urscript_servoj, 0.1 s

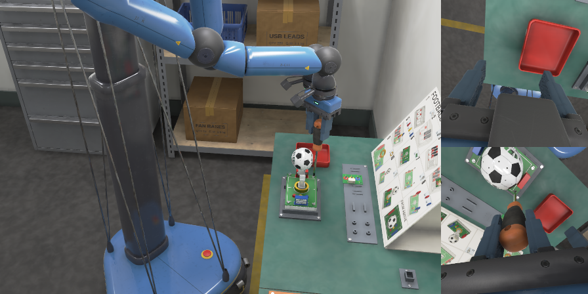R joints -49 50 36 0 -86 -34, 479 249 207, 0 0 -100, -99 12 0, 33. L joints 36 -5 103 0 -98 0, 341 408 115, 0 0 -100, 59 -81 0, 82. Torso joints 832. Base. Camera 1123 -775 1045, -57 56 -60, 72 70 -3
servoj([-0.8606, 0.8707, 0.6240, 0.0005, -1.4997, -0.5922]) # right
rq_move(165) # right
servoj([0.6323, -0.0879, 1.7932, -0.0033, -1.7031, -0.0010]) # left
rq_move(31) # left
set_torso([0.832])
set_base([0.000, 0.000, 0.0000])

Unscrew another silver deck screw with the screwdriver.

servoj([-0.8612, 0.8780, 0.5940, -0.0015, -1.4766, -1.1063]) # right
rq_move(255) # right
servoj([0.6317, -0.0849, 1.7899, -0.0035, -1.7040, -0.0004]) # left
set_base([0.000, 0.000, -0.0002])
